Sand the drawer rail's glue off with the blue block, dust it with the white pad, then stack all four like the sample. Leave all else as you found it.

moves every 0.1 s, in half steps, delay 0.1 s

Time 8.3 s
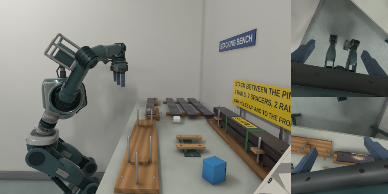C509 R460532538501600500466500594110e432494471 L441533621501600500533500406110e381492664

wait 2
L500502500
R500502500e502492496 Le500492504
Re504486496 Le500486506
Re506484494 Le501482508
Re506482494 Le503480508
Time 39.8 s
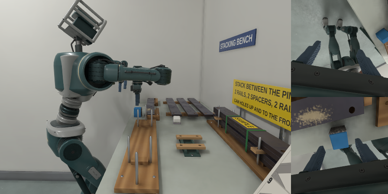C509 R486566560500600499495499400072e519516494 L451550630496590456550464421086e379493644

hold
hold
hold
hold
R500524500500502500500
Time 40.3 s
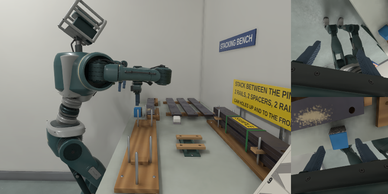C509 R486566560500600500495500400072e519516494 L450550632495589456547463420086e379493644

R500550500500506500486
R500568498
R500570498
R500560500
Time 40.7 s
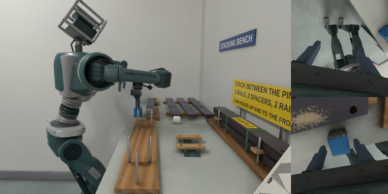C509 R486575560500600499493499400060e519521493 L450550632495589456547463420086e379493644

R500544500
R498522500502500500500
hold
R500500500
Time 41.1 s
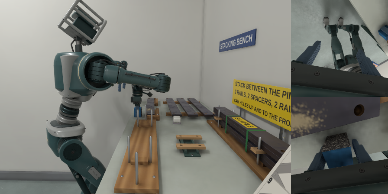C509 R486585560500600500493500400058e518526493 L450550632495589456547463420086e379493644

R500500500500500500480
hold
hold
hold
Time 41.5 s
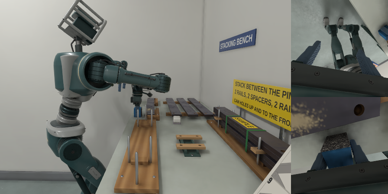C509 R486585560500600500493500400045e518526493 L450550632495589456547463420086e379493644

hold
hold
R517496507500498498490
R533492511
R535494509500498498500
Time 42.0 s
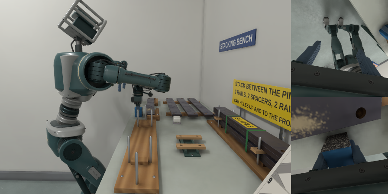C509 R488584561500600500494500400044e518526493 L450550632495589456547463420086e379493644

R528498504
R524498500
R524498502
R516500521
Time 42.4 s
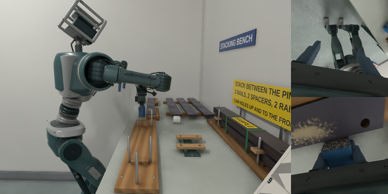C509 R494583562501600500494500400044e518524492 L450550632495589456547463420086e379493644

R513500541
R512500557
R513500563
R513498563502502496500
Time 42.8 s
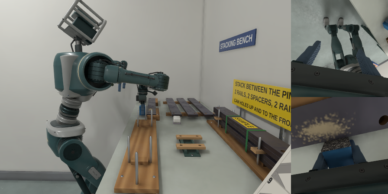C509 R494584570500600499495499400044e516525498 L450550632495590456547463420086e379493644

R513498563
R513500561
R512500549
R511500511
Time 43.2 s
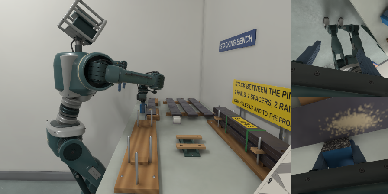C509 R495584583500600499495499400044e512524509 L450550632495590456547463420086e379493644

R508500471e516492473
R508500445
R507500435
R507502433
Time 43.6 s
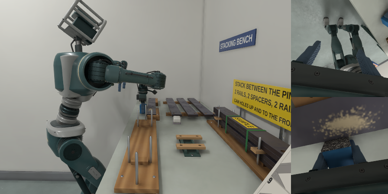C509 R495583577500600501495501400044e513524506 L450550632495589456547463420086e379493644

R507502433
R507500437
R506500449498502498500
R509502485
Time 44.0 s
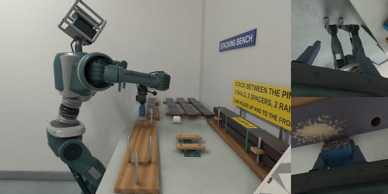C509 R494583565500600501495501400044e518524495 L450550632495589456547463420086e379493644

R512502525
R512502553
R513500563
R513500565
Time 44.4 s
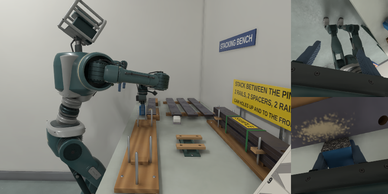C509 R494584570500600499495499400044e517524498 L450550632495589456547463420086e379493644

R513498565
R513498561
R512500549
R511500511
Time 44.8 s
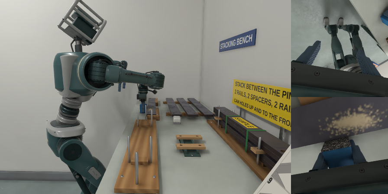C509 R495583583500600499495499400044e512524509 L450550632495590456547463420086e379493644

R510500473
R508500447
R507502437
R507502433
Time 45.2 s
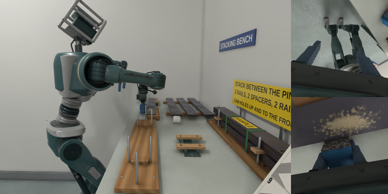C509 R495583577500600501495501400044e513524506 L450550632495589456547463420086e379493644

R507502433
R505502433
R501500436
R490496443
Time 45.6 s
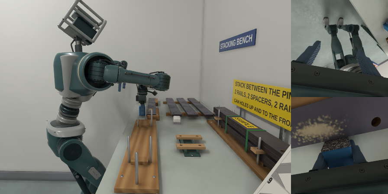C509 R494583564500600501495501400044e518524495 L450550632495589456547463420086e379493644

R476490452
R473476466
R484464475
R495474484
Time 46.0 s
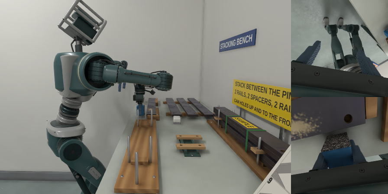C509 R490580555502600500494500400044e520523487 L450550632495589456547463420086e379493644

hold
hold
hold
R498472500
R500440500
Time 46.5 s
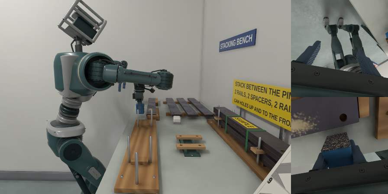C509 R490577554501600500494500400044e520521486 L450550632495589456547463420086e379493644

R502410498
R505400488498498500500e505446492
R515412459498496500500e507450463
R525434428500494500500e506466425
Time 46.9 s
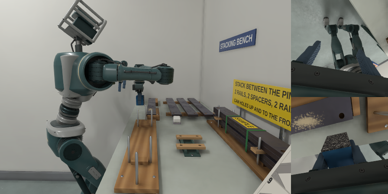C509 R490561553501600500495500400044e521513486 L450550632495589456547463420086e379493644

R531466405500492500500e502486400
R534488397500492500500
R536498393498492502500
R534500393498492502500 L500498500
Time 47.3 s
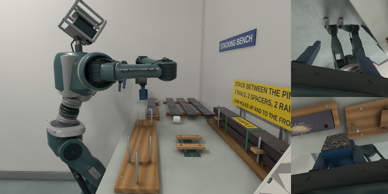C509 R496551535502600501500501400044e521509465 L450550632495589456547463420086e379493644

R534500393500490500500
R536500393500490500500
R536502393500492500500
R536504393500492500500
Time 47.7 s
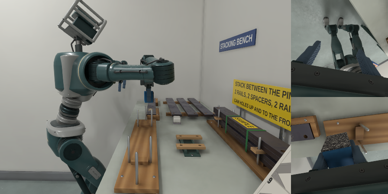C509 R504551511501600501507500400044e513510438 L450550632495589456547463420086e379493644

R536506393500490500500
R536508395498490500500
R536510395500492498500
R536512395500492498500
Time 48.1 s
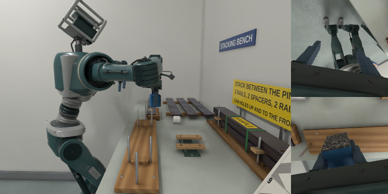C509 R511553488501600500513500401044e495509416 L450550632495589456547463420086e379493644

R534516395500490500500e416498446
R536520395500490500500
R538520395500492500500
R536522395498492498500
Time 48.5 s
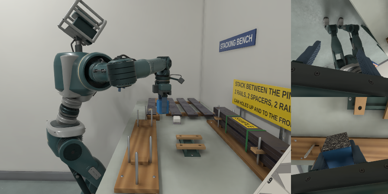C509 R518556465500600501520500402044e476508403 L450550632495589456547463420086e379493644

R534524397498490498500e448500482
R536524395500490498500
R536524395500492500500
R536524395500492500500
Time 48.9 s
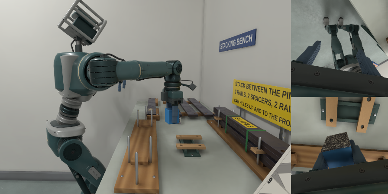C509 R526561442501600500526500403044e464508399 L450550632495589456547463420086e379493644

R536524397500490498500
R536524395498490498500e496506498
R536524395498490498500
R536524397498492498500
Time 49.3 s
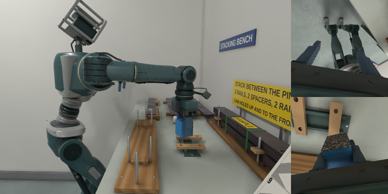C509 R533566419500600500532500405044e461507398 L450550632495589456547463420086e379493644

R536524397498492498500
R538522395498490500500
R538522397500490500500e543512513
R537526403500492498500e549518514
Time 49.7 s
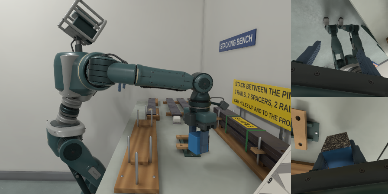C509 R540571397500600500538500408044e466507400 L450550632495589456547463420086e379493644

R527538432498494498500
R515548463
R507546487
R504532498
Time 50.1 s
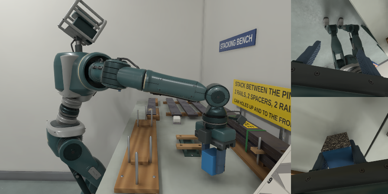C509 R545579381500600500542500409044e475510403 L450550632495590456547463420086e379493644

R502516502
hold
hold
R500500502500500500511
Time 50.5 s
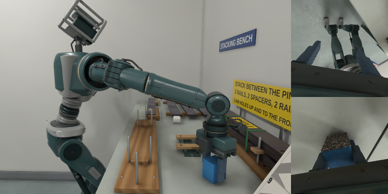C509 R546584381500600500542499409044e476510403 L450550632495589456547463420086e379493644

hold
hold
hold
R500496500500500500516
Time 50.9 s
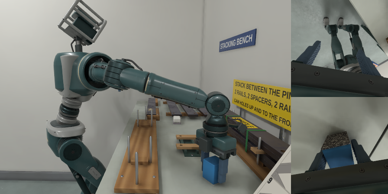C509 R546584381500600499542499409055e476510403 L450550632495589456547463420086e379493644

R500472500
R500444502
R499418510500498500500
R500406524500494500497
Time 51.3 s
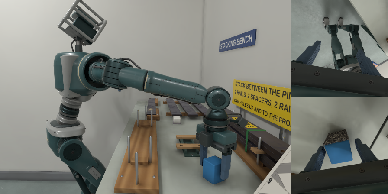C509 R546578381500600499542499409071e475510403 L450550632495589456547463420086e379493644

R498426558500488500500
R497460591502482500500e483504491
R496488607502478502500
R499502612500476502500
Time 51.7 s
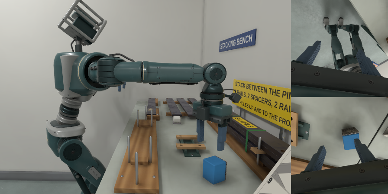C509 R545563392501600500549499413068e470508401 L450550632495589456547463420086e379493644

R497508615500476502500
R497508615502478500500
R497508615502478500500
R496508611500476500500
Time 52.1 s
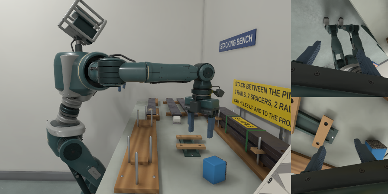C509 R545564417501600499564499423068e472508402 L450550632495589456547463420086e379493644

R496508611500476502500
R497506613502478502500
R499506612502478500500
R498508610500476500500
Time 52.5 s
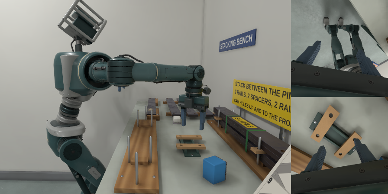C509 R545565441500600499576499435068e479508405 L450550632495589456547463420086e379493644

R496508611500476500500
R497506613502478500500
R498506610502478500500
R498508610500476500500
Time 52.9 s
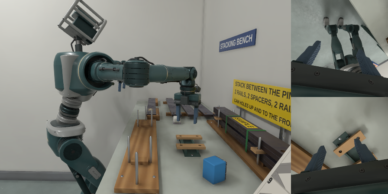C509 R545567465501600500586499449068e491510412 L450550632495590456547463420086e379493644

R496508611500476500500
R496506611500478500500e561508567
R499506612500478500500e560506576
R501506612500478500500e554506578
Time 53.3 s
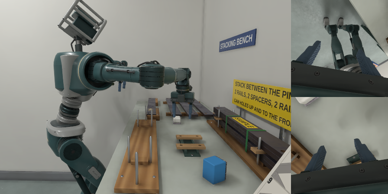C509 R544569488501600499593499464068e504512425 L450550632495590456547463420086e379493644

R498508610500478500500e548508583
R498506608502478500500e543502585
R497506592502480500500e532506576
R497504570500484500500e523504562
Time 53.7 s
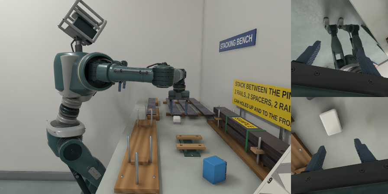C509 R544570512500600499598500480068e515513444 L450550632495590456547463420086e379493644

R499504538
R501500512
hold
hold
